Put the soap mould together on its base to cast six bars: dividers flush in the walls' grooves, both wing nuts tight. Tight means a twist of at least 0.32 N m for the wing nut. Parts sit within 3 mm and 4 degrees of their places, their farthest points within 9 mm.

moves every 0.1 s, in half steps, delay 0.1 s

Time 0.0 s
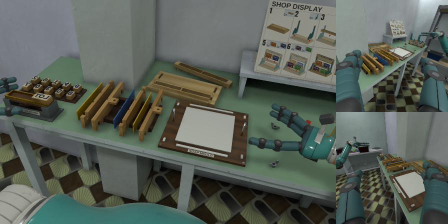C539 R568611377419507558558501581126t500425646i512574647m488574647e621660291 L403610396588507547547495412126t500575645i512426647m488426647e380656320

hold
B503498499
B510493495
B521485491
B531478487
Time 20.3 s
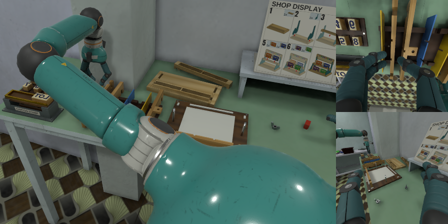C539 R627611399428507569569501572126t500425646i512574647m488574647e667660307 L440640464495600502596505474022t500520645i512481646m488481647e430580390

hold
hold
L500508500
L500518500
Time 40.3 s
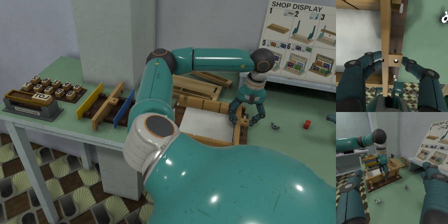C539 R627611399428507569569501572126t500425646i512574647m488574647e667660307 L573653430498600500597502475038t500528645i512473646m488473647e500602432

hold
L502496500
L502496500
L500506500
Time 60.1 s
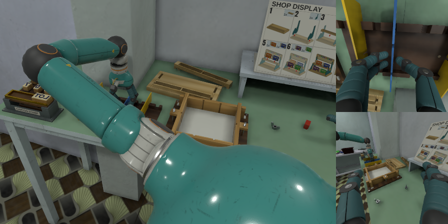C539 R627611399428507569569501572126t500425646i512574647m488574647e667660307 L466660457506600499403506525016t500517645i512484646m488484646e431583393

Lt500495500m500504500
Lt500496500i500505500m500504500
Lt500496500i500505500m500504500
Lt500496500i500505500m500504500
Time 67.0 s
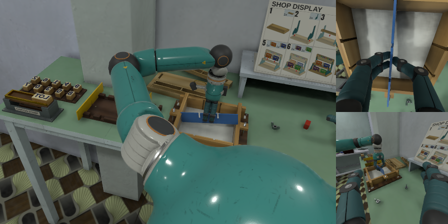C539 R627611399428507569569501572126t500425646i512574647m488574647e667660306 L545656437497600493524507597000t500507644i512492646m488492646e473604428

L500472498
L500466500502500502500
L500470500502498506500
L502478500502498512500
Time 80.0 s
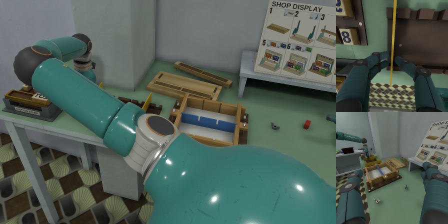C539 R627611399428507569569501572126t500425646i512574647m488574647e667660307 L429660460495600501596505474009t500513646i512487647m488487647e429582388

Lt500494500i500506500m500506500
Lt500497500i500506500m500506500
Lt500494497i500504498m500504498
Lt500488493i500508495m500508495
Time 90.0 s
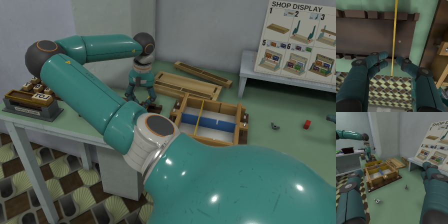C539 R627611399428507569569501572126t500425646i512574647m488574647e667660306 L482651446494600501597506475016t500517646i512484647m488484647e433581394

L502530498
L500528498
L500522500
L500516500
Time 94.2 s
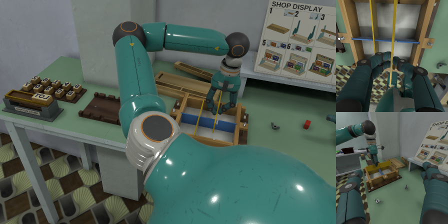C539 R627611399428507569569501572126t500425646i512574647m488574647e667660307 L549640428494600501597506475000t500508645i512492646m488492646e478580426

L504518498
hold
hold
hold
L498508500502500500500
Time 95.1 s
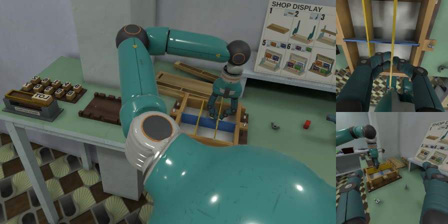C539 R627611399428507569569501572126t500425646i512574647m488574647e667660307 L551646428493600502597507475000t500508645i512492646m488492646e480583428

L500520500
L500524500
L500524500
L500524498
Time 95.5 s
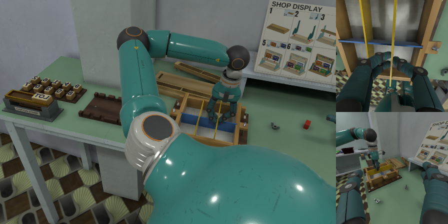C539 R627611399428507569569501572126t500425646i512574647m488574647e667660307 L551650428493600502597507476000t500508645i512492646m488492646e481585428

L500522500
L500524500
L500524500
L500520500
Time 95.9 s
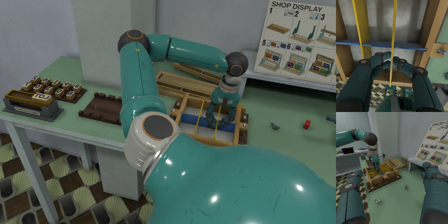C539 R627611399428507569569501572126t500425646i512574647m488574647e667660307 L551655428493600502597507476000t500508645i512492646m488492646e481587429

L500514500
hold
hold
L498506500
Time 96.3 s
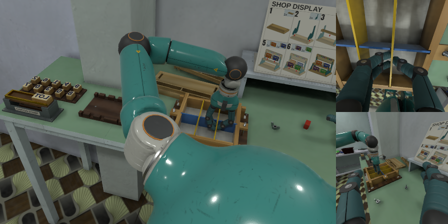C539 R627611399428507569569501572126t500425646i512574647m488574647e667660307 L551658428493600502597507476000t500508645i512492646m488492646e481589429

hold
Lt500489495i500509496m500509496
Lt500496499i500503499m500503499
Lt500501500i500499500m500499500
Lt500502500i500498500m500498500
Lt500503500i500497500m500497500
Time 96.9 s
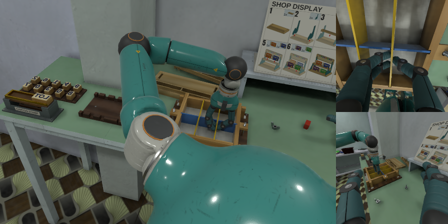C539 R627611399428507569569501572126t500425646i512574647m488574647e667660307 L551658428493600502597507476001t500509645i512491647m488491647e481589429

L500502500t500504500i500496500m500496500
Lt500507500i500494500m500494500
hold
Lm500497500
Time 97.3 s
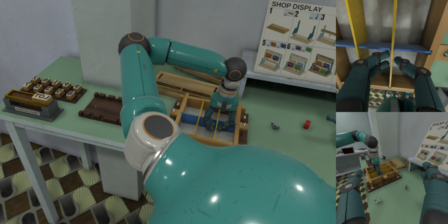C539 R627611399428507569569501572126t500425646i512574647m488574647e667660307 L551658428493600502597507476012t500515645i512486647m488486646e481589429

hold
hold
hold
hold
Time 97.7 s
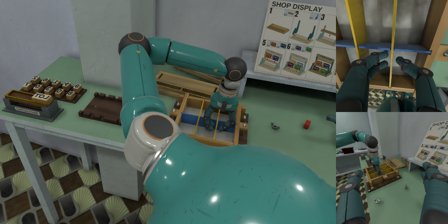C539 R627611399428507569569501572126t500425646i512574647m488574647e667660307 L551658428493600502597507476016t500517645i512484647m488484646e481589429

hold
hold
L500486500
L500470500
L506456496500492500500
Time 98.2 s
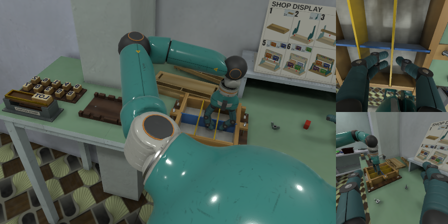C539 R627611399428507569569501572126t500425646i512574647m488574647e667660307 L551656428493600502597507476016t500517645i512484647m488484646e481588429

L512452490500482500500t500504500i500496500m500496500e508472496
L520462487500472500500t500506500i500494500m500494500e520476499
L525478485500464500500e528486501
L527484483500462500500e526486501
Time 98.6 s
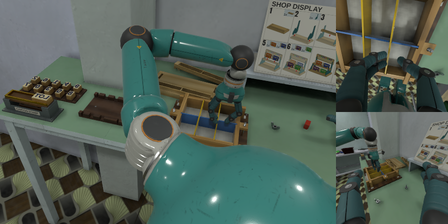C539 R627611399428507569569501572126t500425646i512574647m488574647e667660307 L554648426493600501599507491024t500521645i512480647m488480647e483583428

L527486481500462500500
L527488481500462500500
L527490483500460500500
L527490483500460498500
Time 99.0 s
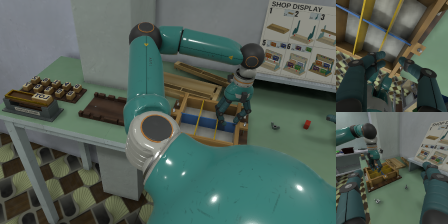C539 R627611399428507569569501572126t500425646i512574647m488574647e667660307 L560645422493600499598507520028t500523645i512478647m488478647e489581429

L525492483500462498500
L525494481500462500500
L527494481500462500500
L527496481500462500500
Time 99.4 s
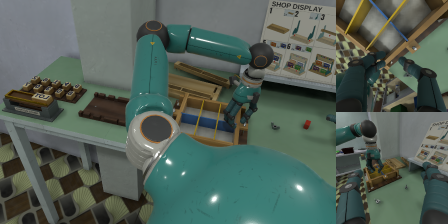C539 R627611399428507569569501572126t500425646i512574647m488574647e667660307 L565643418494600498588507547028t500523645i512478647m488478647e494580429

L527496483500462500500
L527498483500462500500
L527498483500460498500e524486495
L525500481500460498500
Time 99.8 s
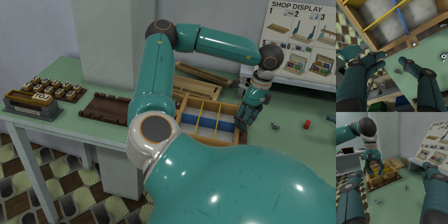C539 R627611399428507569569501572126t500425646i512574647m488574647e667660307 L571642414495600496571507570028t500523645i512478647m488478647e500578428

L525500481500462500500
L527500481500462500500
L527502483500462500500
L527502483500462500500
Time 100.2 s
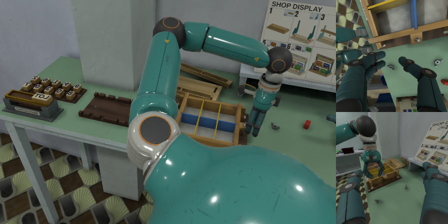C539 R627611399428507569569501572126t500425646i512574647m488574647e668660307 L577643410496600495547506588028t500523645i512478647m488478647e506576427

L525504483500462500500
L525504481500462500500
L527502481500462498500
L527502481502462500500
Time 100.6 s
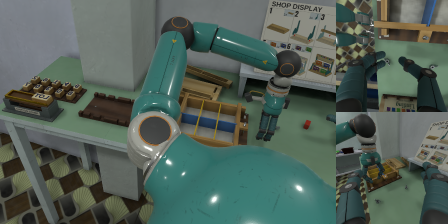C539 R627611399428507569569501572126t500425646i512574647m488574647e668660307 L582643407497600495524506597028t500523645i512478647m488478647e511575426

L525502481502460500500
L525502481500460500500
L525500481500462500500
L527502483500462500500
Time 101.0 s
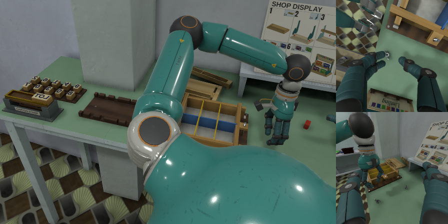C539 R627611399428507569569501572126t500425646i512574647m488574647e668660307 L588644402499600495491505599028t500523645i512478647m488478647e517574424

L527506483500462500500
L525516483500462500500
L523528483502466498500
L516548489502476498500e522508495
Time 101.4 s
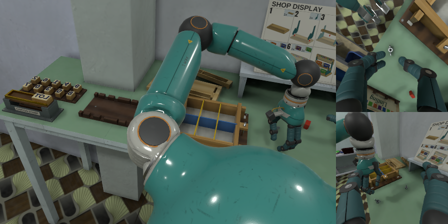C539 R627611399428507569569501572126t500425646i512574647m488574647e668660307 L594646398500600495464504593028t500523645i512478647m488478647e523573422

L508562492500488500500
L504556496
L500542500500498500500
L500520500
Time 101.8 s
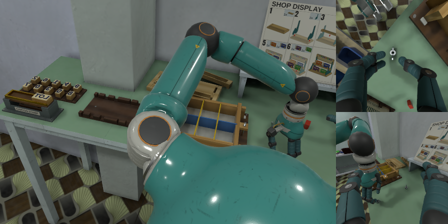C539 R627611399428507569569501572126t500425646i512574647m488574647e667660307 L595657397501600496456504590028t500523645i512478647m488478647e527576422

hold
L500500500
hold
L500502502
L500512502500500498500
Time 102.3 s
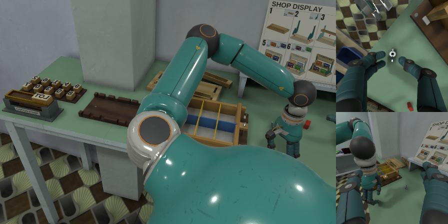C539 R627611399428507569569501572126t500425646i512574647m488574647e667660307 L595659397501600496455504589028t500523645i512478647m488478647e528578422

L498526504500498498500
L498534504500498498500
L500534502t500497500i500503500m500503500
L500528500t500497499i500503499
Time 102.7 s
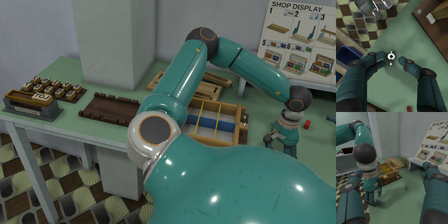C539 R627611399428507569569501572126t500425646i512574647m488574647e667660307 L595665398502600496455504589028t500523645i512478647m488478647e528580423

L500520500t500498500i500502500
L500510500t500498499i500502499m500502499
Lt500501500i500499500m500501500
Lt500498500i500502500m500502500
Lt500495499i500504499m500504499
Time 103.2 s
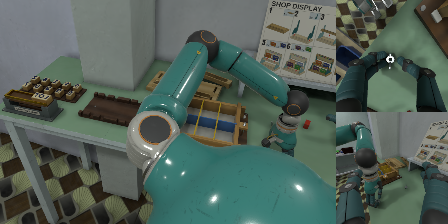C539 R627611399428507569569501572126t500425646i512574647m488574647e667660307 L595668398502600496455504589022t500520644i512481646m488482646e528583423

Lt500493498i500506498m500506498
Lt500493498i500505498m500506498
Lt500495499i500504499
Lt500498500i500502500m500502500
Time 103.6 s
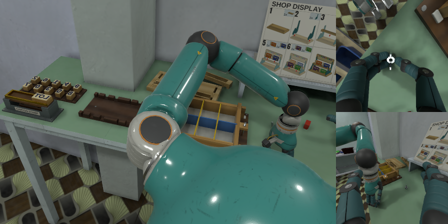C539 R627611399428507569569501572126t500425646i512574647m488574647e667660307 L595668398502600496455504589011t500514643i512486644m488487645e529583423

hold
hold
L500488500m500502500
L500474500
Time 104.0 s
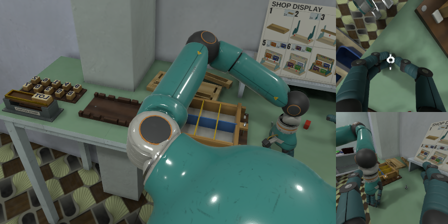C539 R627611399428507569569501572126t500425646i512574647m488574647e667660307 L595668398502600496455504589010t500514644i512486645m488487645e528583423

L500454500
L500436502m500503499
L498422504
L494420508i500502500
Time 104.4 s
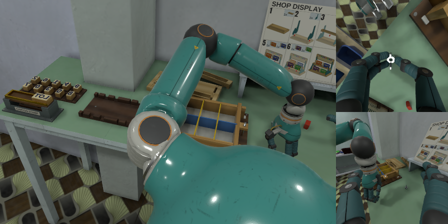C539 R627611399428507569569501572126t500425646i512574647m488574647e667660307 L595659398502600496455504589010t500514644i512486645m488487646e526578423

L485434523t500497499
L474456543
L460478565
L449492582t500497499m500503499
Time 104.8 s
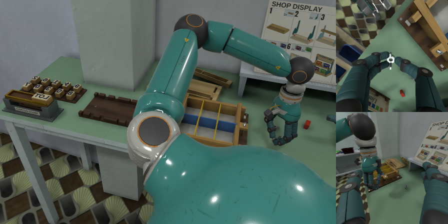C539 R627611399428507569569501572126t500425646i512574647m488574647e667660307 L592645403503600496455504589010t500514644i512487645m488487646e520572423

L445500590i500503499
L445502590t500496499
L453504576m500504499e450506508
L462506557
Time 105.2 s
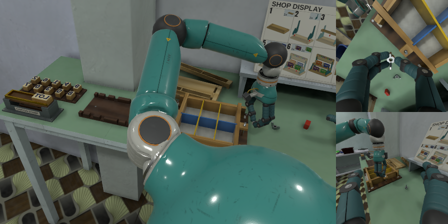C539 R627611399428507569569501572126t500425646i512574647m488574647e667660307 L579644423503600496455505589009t500513644i512487645m488487646e505574427

L477514535
L489522518t500496499i500503499
L498516506m500504499
Lt500495498i500504499
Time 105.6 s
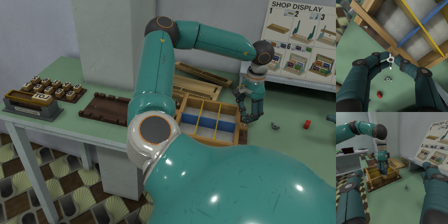C539 R627611399428507569569501572126t500425646i512574647m488574647e667660307 L575647430502600496455505589009t500513644i512487645m488488646e500576428

Lm500505498
Lt500494498i500504499
hold
L502506498502500500500
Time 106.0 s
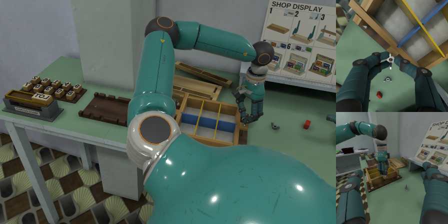C539 R627611399428507569569501572126t500425646i512574647m488574647e667660307 L575648430502600496455505589008t500513644i512487645m488488646e500576428

L502510496504500498500i500505499
L500514496
L500514500
L500514500
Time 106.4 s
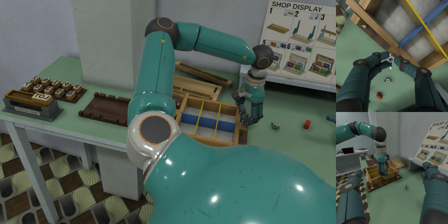C539 R627611399428507569569501572126t500425646i512574647m488574647e667660307 L575650429503600498455503589008t500513644i512488646m488488646e500577428

L500512500
L500506500502500504500
L500504498504504506500
L500504498504528506500
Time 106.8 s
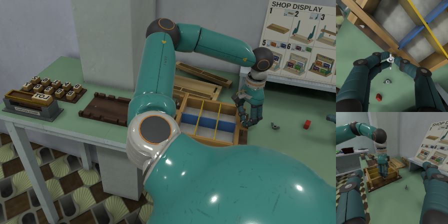C539 R627611399428507569569501572126t500425646i512574647m488574647e667660307 L575651429502600499455502589008t500513644i512488646m488489645e501577428

L500504500502556502500
L500504500500582500500
L498504500500598500500e496512504
L498504500500592502500
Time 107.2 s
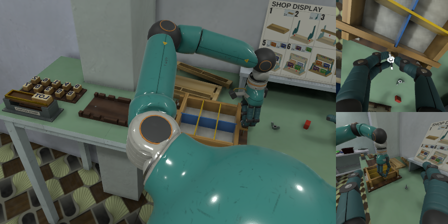C539 R627611399428507569569501572126t500425646i512574647m488574647e667660307 L575651429500600500499500600008t500513644i512488646m488489645e502579428

L498504500500572502500
L496504500500542500500
hold
hold
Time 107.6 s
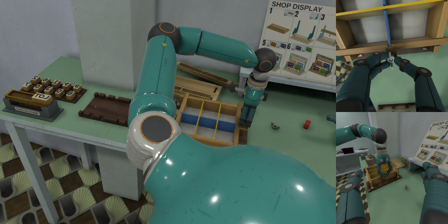C539 R627611399428507569569501572126t500425646i512574647m488574647e667660307 L576651429501600500541500591008t500513644i512488646m488489645e502580429

hold
Lt500497499i500503499m500502500
Lt500501500i500501500m500500501
Lt500501500i500498500m500498500
Lt500502500i500497500m500497500
Lt500503500i500495500m500496500
Lt500508500i500491500m500491500
Lt500512500i500488500m500486500
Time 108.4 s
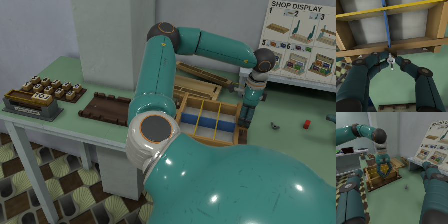C539 R627611399428507569569501572126t500425646i512574647m488574647e667660307 L575652429500600500542500591014t500516645i512485646m488486645e501581429

Lm500489501
hold
Lt500502501
L498496496
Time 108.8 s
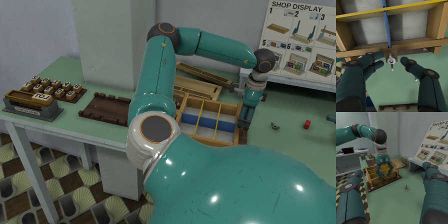C539 R627611399428507569569501572126t500425646i512574647m488574647e667660307 L575652429500600500542500591037t500528645i512474646m488474646e501581429

L494492490500500502500m500499500
L496492488
L509496486
L519500481
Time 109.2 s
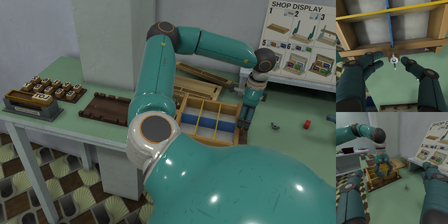C539 R627611399428507569569501572126t500425646i512574647m488574647e667660307 L574651428499600500542501591038t500528646i512473646m488473646e501580429

L519500471500502500500
L509500464
L493500462
L477500465
